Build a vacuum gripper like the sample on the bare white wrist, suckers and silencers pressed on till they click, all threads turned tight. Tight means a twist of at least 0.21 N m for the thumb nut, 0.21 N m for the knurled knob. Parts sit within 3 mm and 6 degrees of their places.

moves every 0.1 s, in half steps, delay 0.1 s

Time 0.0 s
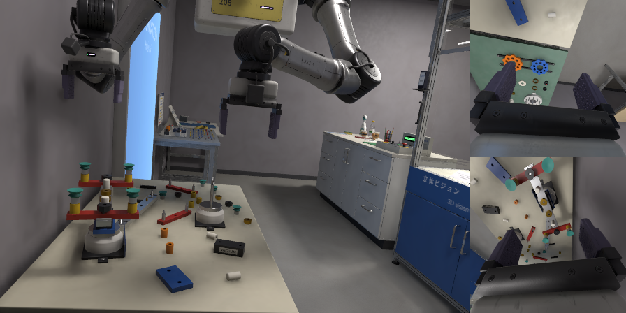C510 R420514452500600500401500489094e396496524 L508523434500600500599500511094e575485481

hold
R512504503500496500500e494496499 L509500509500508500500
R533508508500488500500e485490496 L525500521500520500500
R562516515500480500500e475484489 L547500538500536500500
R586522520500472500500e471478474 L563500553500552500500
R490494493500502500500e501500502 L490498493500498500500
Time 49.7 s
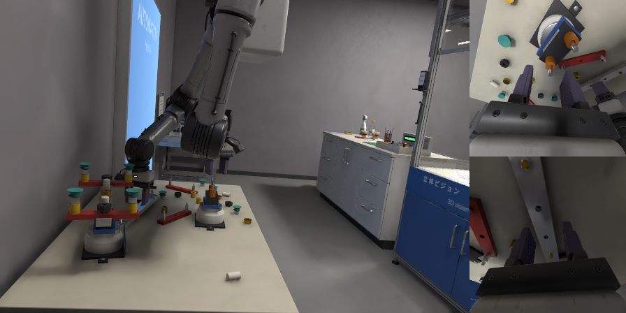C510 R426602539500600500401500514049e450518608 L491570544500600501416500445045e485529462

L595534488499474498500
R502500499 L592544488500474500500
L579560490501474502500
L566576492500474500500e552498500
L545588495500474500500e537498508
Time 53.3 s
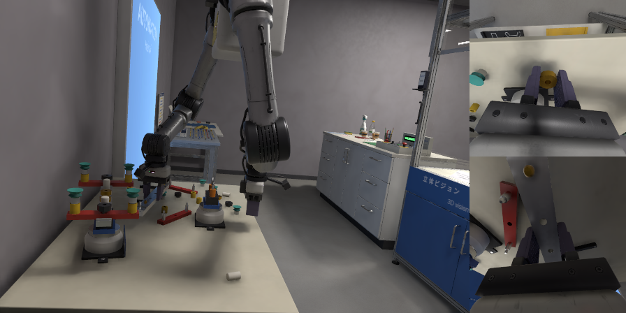C510 R442594538500600498400500507031e455518613 L524595523501600500494500400025e521525445

R583442495498488501500e520498520 L516444402500444500500e549448403
R581444496499488498500 L515442403500444500500e546440406
R580444495499488498500 L513442402498442501500e541434409
R576446497497488500500 L514442406498442501500e536428413
R562456497497492500500 L515444408498446501500e528424416
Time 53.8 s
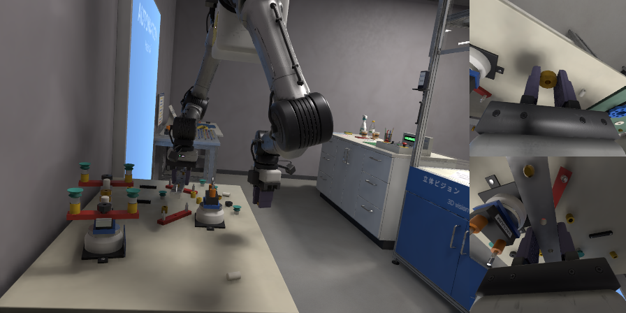C510 R467577537500600496400500494031e463518619 L528577494501600500551500414025e535506414

R543468499500494500500 L513448415500450500500
R528480497500496500500 L507462434501462502500
R516488498 L507476458500476500500
R508494501500498500500 L503490483498488501500
hold
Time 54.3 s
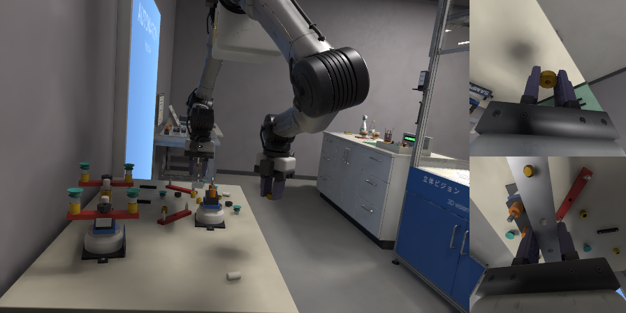C510 R476571536500600495400500490031e466519619 L531567477500600500578500437025e538492400

L500500500
hold
hold
R521498502
R541498505499500498500
R551500506
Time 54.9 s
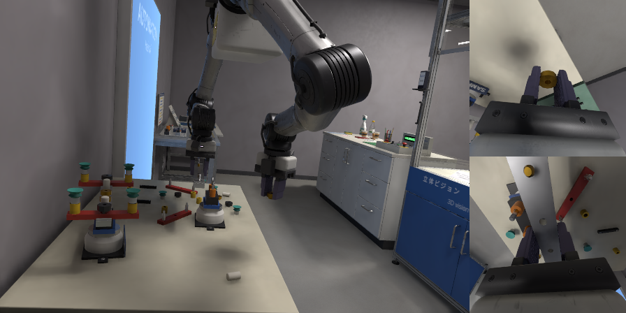C510 R477571536500600496401500489031e467519619 L531567477500600500578500437025e538492401

R545500505
R534500503
R521498502
R511498502
R506500501
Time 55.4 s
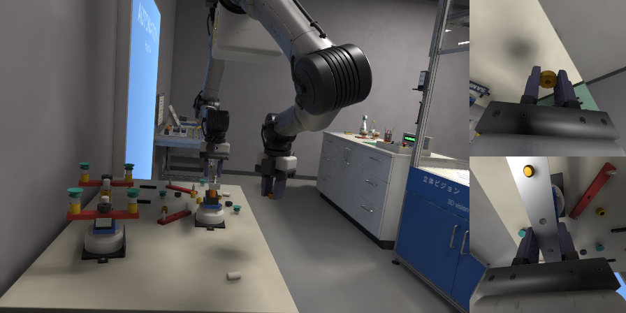C510 R488571537501600495401500489031e473520620 L531567477500600500578500437025e538492401

R503506500
R500510500
R500512500
R500510500
R500506500
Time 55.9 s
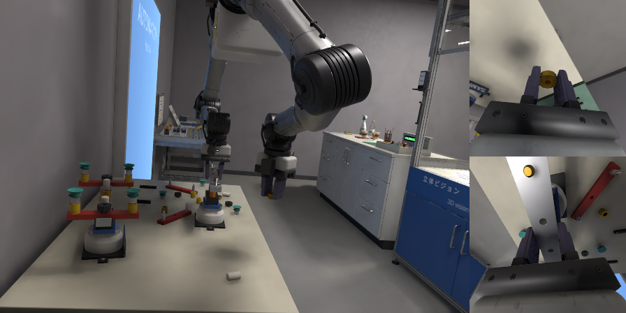C510 R489574538501600495401500489031e474520620 L531567477500600500578500437025e538492401

hold
hold
hold
R500510500
R500522500
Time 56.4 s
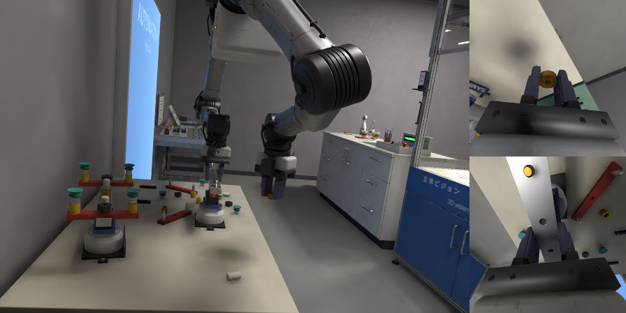C510 R489575538501600495401500489031e474521620 L531567477500600500578500437025e538492401

R500522500
R498518501500500500512
R500510500
R500502500
hold
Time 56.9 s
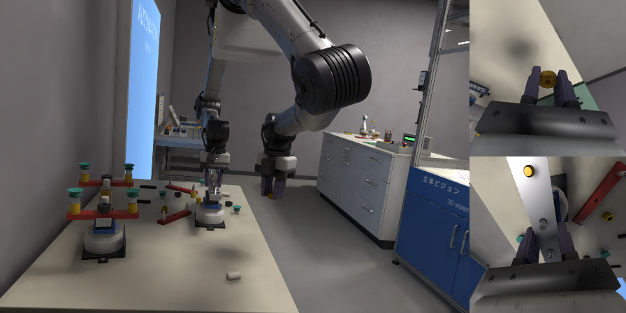C510 R489580538501600495401500489031e474521619 L531567477500600500578500437025e538492401

hold
hold
R500496500 L497498502
R500476500 L487498517
R500454500 L474500533
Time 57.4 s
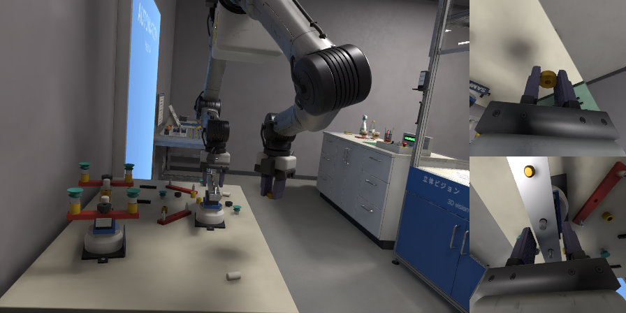C510 R489578537501600495401500489043e474521620 L530567478500600499578500437025e538493402

R500436503e492496506 L458500557e493548545
R500430510501502502500e491494511 L445500574e488564563
R501448543 L438500581e486568574
R508474576502504499500 L439500580e484564578
R509496599502504499500 L439500583e479560581
